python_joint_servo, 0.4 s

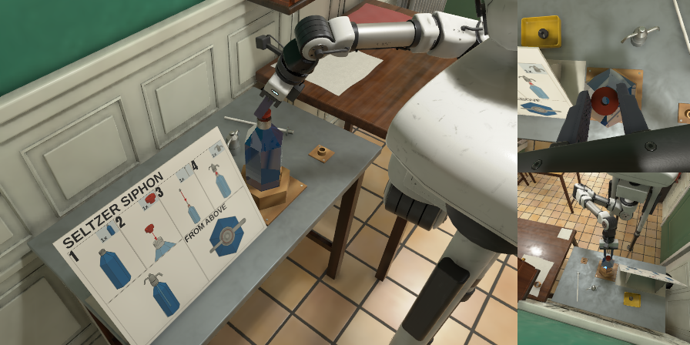R joints 79 108 -66 134 -78 71 38, 643 7 1050, 44 18 -88, 40 -92 1, 31. Torso joints 602. Base. Camera 72 531 1632, 52 -46 -72, -67 -74 -1
arm.servo_j([1.381, 1.882, -1.159, 2.332, -1.365, 1.240, 0.663])
arm.gripper.move(0.031)
torso.move(0.602)
base.move(0.000, 0.000, 0.000)

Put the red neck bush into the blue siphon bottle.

arm.servo_j([1.381, 1.879, -1.167, 2.340, -1.375, 1.234, 0.669])
arm.gripper.move(0.000)
